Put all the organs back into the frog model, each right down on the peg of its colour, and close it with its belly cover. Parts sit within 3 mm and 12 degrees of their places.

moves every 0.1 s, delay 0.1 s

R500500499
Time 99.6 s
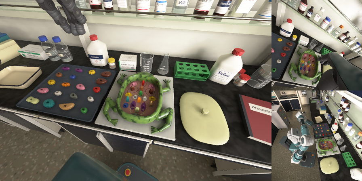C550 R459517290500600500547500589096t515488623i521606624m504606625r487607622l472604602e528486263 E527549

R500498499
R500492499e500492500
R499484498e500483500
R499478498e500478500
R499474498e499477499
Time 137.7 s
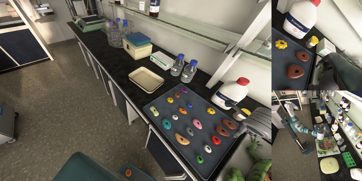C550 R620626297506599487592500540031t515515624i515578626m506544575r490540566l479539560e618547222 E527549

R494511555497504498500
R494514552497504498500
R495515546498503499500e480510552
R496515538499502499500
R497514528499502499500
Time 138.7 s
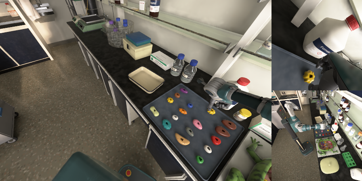C550 R617639332507597479595500531031t515515624i515578626m506544575r490540566l479539560e605556259 E527549

hold
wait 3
R499499498
hold
hold
hold
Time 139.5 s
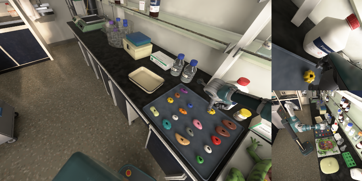C550 R618639331508597479595499531031t515515624i515578626m506544575r490540566l479539560e605556258 E527549

R497503500
R497507500
R498510500
R499511500t500503500i500497500
R499509499t500504500i500496500m500500499r500500499
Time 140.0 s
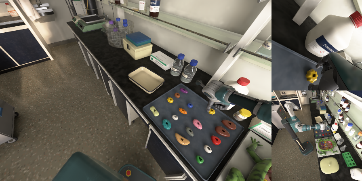C550 R617643332507597479595499531031t515515624i515578626m506544575r490540566l479539560e604559259 E527549

R498507499t500507499i500493499m500500497r500500497l500500497
Rt500501500i500498500m499500500r500500499l501500500
Rt500500501i500501500m500500501r500500501l500500501
R499499500t500500501i500498500
Rt500504500i500495500
R499500499500500501500t500506500
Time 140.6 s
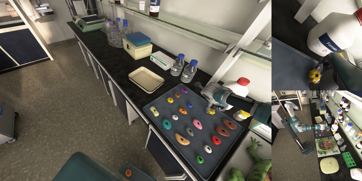C550 R617645332508597479595499531024t515519625i515573625m506543574r490540566l478539560e604560260 E527549

R499499499t500506500i500495500
Rt500504499i500496499r500500499l501500499
Rt501506498i501493498m500500497r500500497l501500497
Rt500506498
Rt500508499i501492499m500500497r500500497l500500497
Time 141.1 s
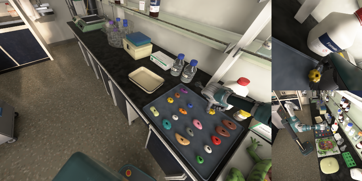C550 R617645331507598479595500531021t515521624i515571625m506544573r490540564l479539558e604560259 E527549

Rm500500497r500500497l500500498
Rm500500497r500500497l500500498
hold
Rm500500497r500501498l500501498
R499497500
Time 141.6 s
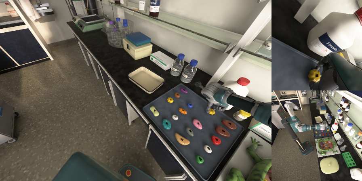C550 R617645331507598479595500531020t515522625i515571626m506544568r490540560l479540554e604560259 E527549

R499493500
R499486499m500501499r499501499l500501499e501492500
R499481498e502489499
R500477494e505488494
R502473487500501500500
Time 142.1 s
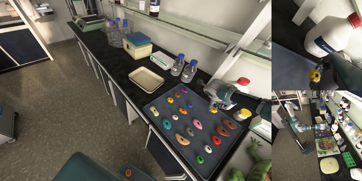C550 R617638330507598479595500531021t515522625i515571626m506545566r490542559l478541553e605555257 E527549

R505471477
R508473467500501500500
R512479457500502500500e518487459
R515486449500503500500e517489454
R516492443500503500500e516495446
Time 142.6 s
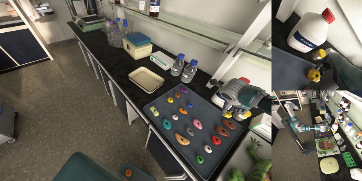C550 R623626311506598480596500528021t515522625i515570626m506545566r490542559l478541553e614547238 E527549

R517495439499503500500e513500442
R518497437499503500500e509502437
R518498437500503500500e504505435
R518500437500503500500e498508435
R518500437499503500500e493511434
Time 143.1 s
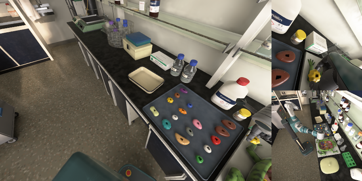C550 R634624277505598479597500522021t515522625i515570626m506545566r490542559l478541553e618548203 E527549

R517499438499503500500
R518499437499503500500
R518500437500503500500
R518500438500503499500
R517501441500503499500e466520448
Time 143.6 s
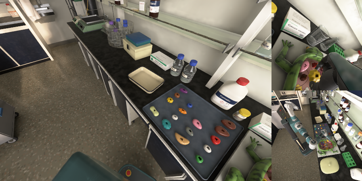C550 R644625243503598479599500517021t515522625i515570626m506545566r490542559l478541553e606559168 E527549

R516502446e466520457
R513503455500502500500
R510503463499502500500
R507504474499502499500
R504506484
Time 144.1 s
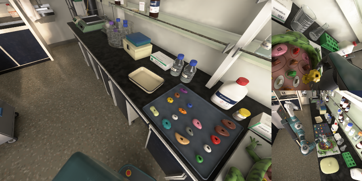C550 R651627221503598478599500513021t515522625i515570626m506545566r490542559l478541553e592565152 E527549

R502514493
R500521499
R499520501
R499514501
hold
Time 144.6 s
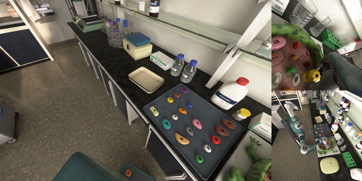C550 R652635219503597478599500513021t515522625i515570626m506545566r490542559l478541553e592564152 E527549

R499501500
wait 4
R499499501
hold
R499500501
hold
hold
R499500500500498500500
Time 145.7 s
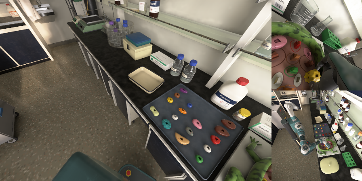C550 R652636219503597478599500513021t515522625i515570626m506545566r490542559l478541553e593564153 E527549

R499501500500496500500e497504498
R498502499500497500500
R498502500500498500500
R499503500
R499504500500499500500
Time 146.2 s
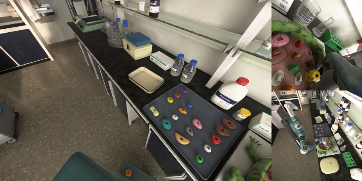C550 R652637219504597478598500518021t515522625i515570626m506545566r490542559l478541553e592565152 E527549

R499504500
R499504501t501508499
R499505501
R499505500
R499504500
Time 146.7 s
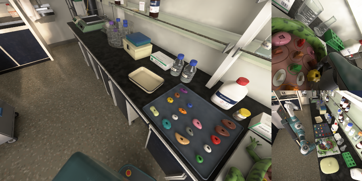C550 R652640219504597478598500518020t515522625i515571626m506545566r490542559l478541553e592564152 E527549

R499503500
R499502500
hold
hold
hold
E493500
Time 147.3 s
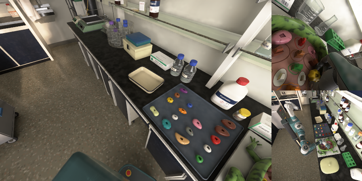C550 R652641219504597478598500518020t515522625i515571626m506545566r490542559l478541553e593564153 E527549

E472500
E441500
E408500
E380500
E362500
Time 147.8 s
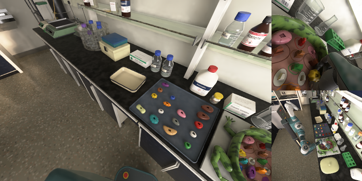C550 R646641271511597481587500550020t515522625i515571626m506545566r490542559l478541553e613564189 E508549

E355500
E361500
E379500
E408500
E444500
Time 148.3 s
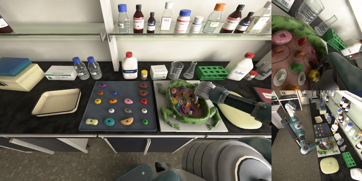C550 R584641358521597493534500594020t515522625i515571626m506545566r490542559l478541553e611564274 E467549

hold
hold
hold
hold
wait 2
Rt501506499i501494499
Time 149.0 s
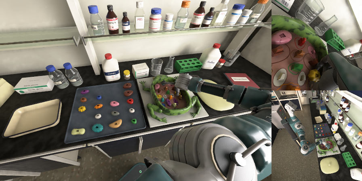C550 R571641365522597495525500597020t515522625i515571626m506545566r490542559l478541553e606564284 E462549

Rt500502500i500498500
Rt500499500i500501500
Rt500499500i500501500
Rt500498500i500502500
Rt500498500i500502500
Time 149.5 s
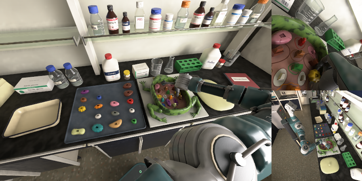C550 R571641365522597495525500597023t515520625i515573626m506545566r490542559l478541553e606564284 E462549

Rt500495500i500505500m500500501r500500501l500500501
Rt500496500m500499504r500498503l501498503
Rt500498500m500500505r500499505
Rm500500506r500499505l500500502
Ri500500499m500500504r500501503l500500502
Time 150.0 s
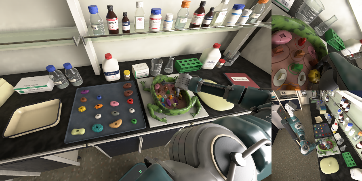C550 R571641365522597495525500597029t515516625i515577626m506544571r490540563l479540556e606564284 E462549

R499495499m500499503r500500502
R499490498r500500502l500500502
R500484498
R500479498l501500502
R499475499e502502493
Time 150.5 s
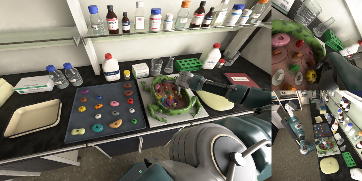C550 R571635365522598495525500597029t515516625i515577625m506543574r490540566l478540559e607564282 E462549

R499473499t500504499i500499500l501499501e501504494
R494479497500500501500t500503499
R488487495t500507499i500495500m500500499r500500498l500500499
R480492492501501501500t500501500i500497500m500500501r500500499l500500501
R471495488501501502500t500503500i500497500m500501500l501500500
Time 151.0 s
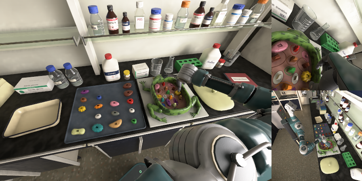C550 R566625363520598495525500597022t515522624i515574625m506543574r490540565l479539559e607565281 E462549

R461498483500501503500t500498500i500500501m500500501r500500501l500500501
R453499480500502503500t500502500i500497500m500500499r501500500l500500499e492498523
R447499478501502504500t500498500i499500500m500500501r500500501l500500501e486497531
R443499476501502504500l501500500e482487540
R441500475501502504500i500502500m500500501e475481548
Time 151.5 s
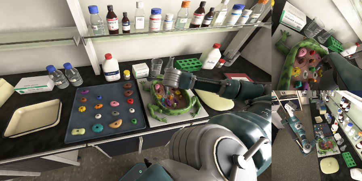C550 R540625353514599497528499596022t515521624i515573625m507543574r490540566l479539560e601561296 E462549

R441500475501502504500
R441500475501503505500
R442500475501503505500
R445499476501502504500
R449500477500502504500
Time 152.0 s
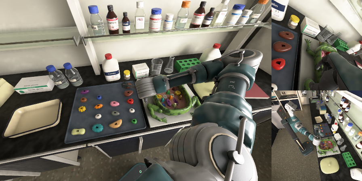C550 R509625340506600499532499595024t515520624i515574625m507543575r490540566l479539560e576552325 E462549

R457503481500502503500
R465508485501501503500e457500521
R475522489e463505515
R484534492e471513511
R492529495500501501500e484513505
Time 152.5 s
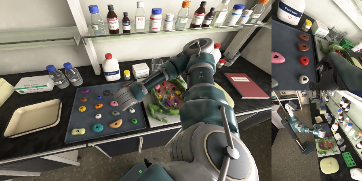C550 R492634333502600500534499594024t515520624i515574625m507543575r490540566l479539560e552554337 E462549

R498516497
R500506499
hold
hold
R500504498500498500500
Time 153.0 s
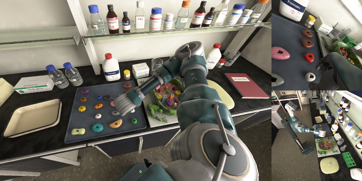C550 R491638332501600500535499594024t515520624i515574625m507543575r490540566l479539560e550556337 E462549

R500508498
R500510498500499500500
R500511498t500502500i500498500
R500510499m500500499
R500508499t500506499i500494499m500500497r500500498l500500498
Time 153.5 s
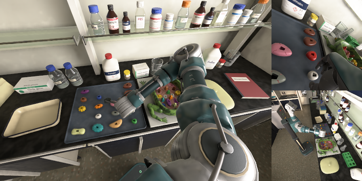C550 R491644332501600500533500595022t515521624i515573625m507543574r490540566l479539560e549559338 E462549

Rt500503500i500497500m499500500r500500499l499500500
Rt500503500i500497500m499500500l500500499
Rt500499501i500500501m500500502r500500501l500500501
Rt500503500i500496500
hold
Rt500504500i500495500
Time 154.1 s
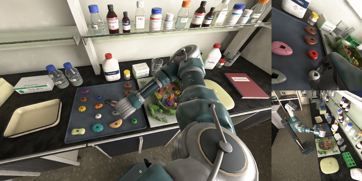C550 R491645332501600500533500595014t516526624i515567625m506543574r490540566l478539560e549559338 E462549

Rt500503500i500496500
Rt500499500i499500500
Rt500503499i500496499m500500499r500500499l500500499
Rt500506499i501494498m500500497r500500497l501500497
Rt500507499
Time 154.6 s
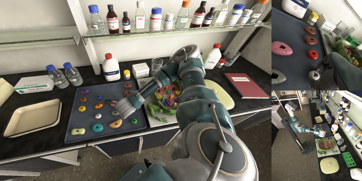C550 R491645332501600500533500595012t516527624i515565625m506543573r490540565l478539559e549559338 E462549

Ri501494499m500500497r500500497
Rm500500497r500500497l500500498
Rm500500497l500500498
Rm500500497r500500497l500500498
hold
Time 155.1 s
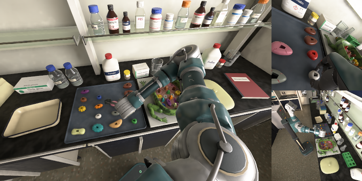C550 R491645332501600500533500595011t515528624i516565626m507543568r490540560l479539555e549559338 E462549

R500498499m500500497r500501498l500501498
R500496499
R499491498
R499484498m500501499r500502499l500501499
R502479500e510487498
R507475502
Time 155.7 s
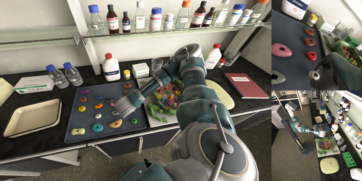C550 R491640332501600500533500594012t515528624i516565626m507544565r490542558l478541553e551556337 E462549

R514473505
R522472508
R530476512
R537483516
R543490519
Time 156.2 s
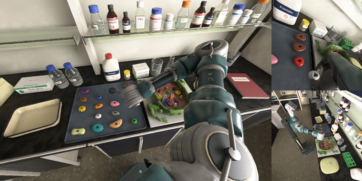C550 R503626337501600500533500594012t515528624i516565626m507544565r490542558l478541552e574552327 E462549

R547494520501499500500
R549496521501498500500
R550498522501495500500
R548499521501491500500
R545500520501486500500
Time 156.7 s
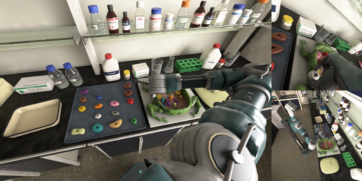C550 R529624349501600500527500596012t515528624i516565626m507544565r490542558l478541552e601559297 E462549

R539500517500480500500
R533499514500474500500
R525499510501470500500
R517499507501468500500e508493474
R509499504501467500500e504491486
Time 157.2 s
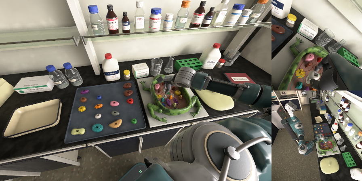C550 R547624357501600499483501599012t515528624i516565626m507544565r490542558l478541552e610558275 E462549

R502499502501466500500e502488496
R500500500501466499500
R499500500501466499500e498498508
R499499500500466500500
R498499499500465500500
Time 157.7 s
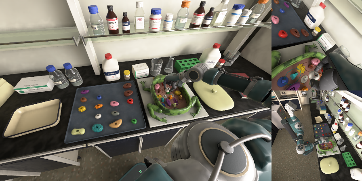C550 R549625358501600500428501569012t515528624i516565626m507544565r490542558l478541552e609556277 E462549

R498500499500466500500e495513516
R498501499500469500500
R498502499500472500500
R499503499500477500500
R499504499500483500500
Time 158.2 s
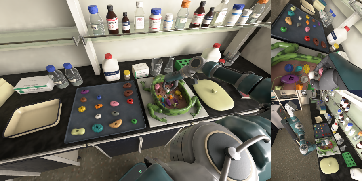C550 R548625358501600500402501519012t515528624i516565626m507544565r490542558l478541552e606559286 E462549

R499505499500488500500
R500510499500493499500
R500518499
R500521499
R499517499
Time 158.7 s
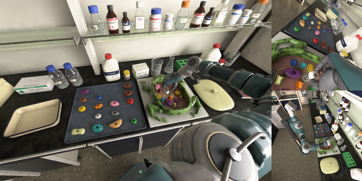C550 R548632358501600500400501503012t515528624i516565626m507544565r490542558l478541552e604559291 E462549

R499510499
R500504499
R500500498
hold
hold
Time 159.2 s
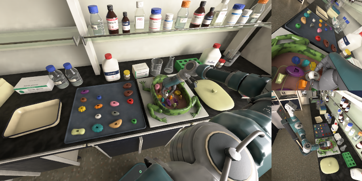C550 R548636358501600500400501503012t515528624i516565626m507544565r490542558l478541552e604559291 E462549

R499501499500498500500
R499503499500496500500
R499504499
R499504499
R500505499
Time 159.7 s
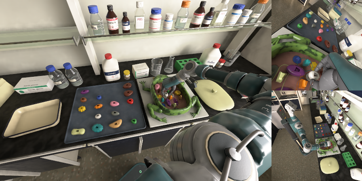C550 R548637358501600500400501500012t515528624i516565626m507544565r490542558l478541552e603559293 E462549

R500505498
R499505499
R499504499
R499504499
R499503499
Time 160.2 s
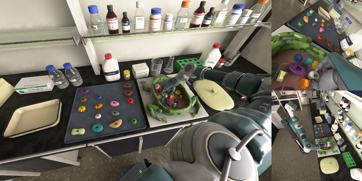C550 R548640358501600500400501500012t515527624i516565626m507544565r490542558l478541552e603559294 E462549

R499502499
hold
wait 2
Rt500503499i500498499
Rt500501500i500501500
Rt500499500
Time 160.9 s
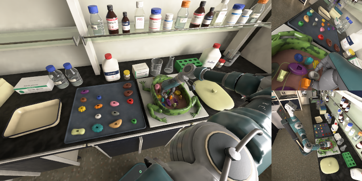C550 R548641358501600500400501500013t516527624i515565625m507544565r490542558l478541552e602559294 E462549

Rt500498500i500502500
Rt500498500i500502500
Rt500497500i500503500
Rt500496500i500505500m500499503r500499502l500499502
Rt500498500m500499506r500499505l501498503
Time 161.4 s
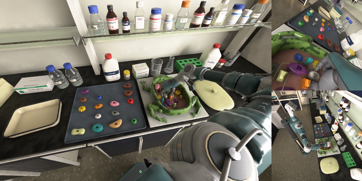C550 R548641358501600500400501500017t515524624i515568625m507544565r490542558l478541552e603559294 E462549

Rm500500506r500500504l501498503
Rm500500505r499500504l501498503
R500497499m500500503l500500502
R502493498r500500502l500500502
R502486498m500500501r500500502
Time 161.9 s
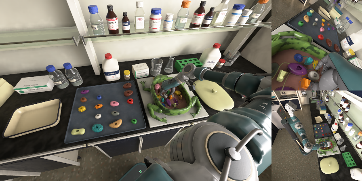C550 R548641358501600500400501500020t515522624i515572625m507543573r490541564l479539557e603559293 E462549

R501480498l500500502
R500476499r500499501e503503493
R499474499e503504493
R496476499501498500500t500495500i500504500r500499501
R490483498500497500500
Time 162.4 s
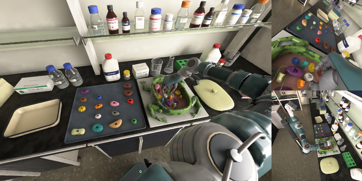C550 R549629358501600500400501500020t515522624i515572625m507543574r490541566l478539559e605560290 E462549

R481490499500495500500
R471495500500491500500
R461497499500488500500
R451498499500486500500
R443499499500483500500
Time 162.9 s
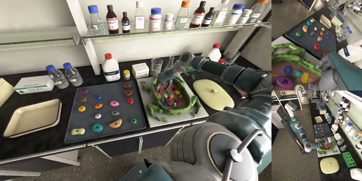C550 R534625358501600500401501484027t515517624i515576625m507543574r490540566l478539559e599557301 E462549

R438500499500481500500
R436500499500481500500
R435499498500481501500e454491543
R436499498500481501500e448491541
R436499498500481500500e443493538
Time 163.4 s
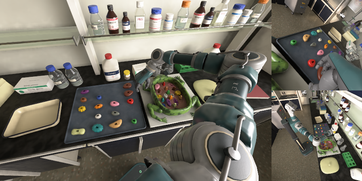C550 R500625358501600500413501450027t515517624i515576625m507543574r490540566l478539559e575553325 E462549

R436499498500481500500e439496533
R435501498501480501500e435501528
R436505498501480501500e430506523
R436508498500481500500e424509517
R438511499500482500500e423512508
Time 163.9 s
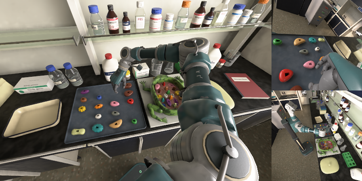C550 R465627358500600500438500422027t515517624i515576625m507543574r490540566l478539559e538553339 E462549

R441514498501483500500
R449515498501484501500
R458516499501487501500
R469515499501491500500
R479512498501494500500
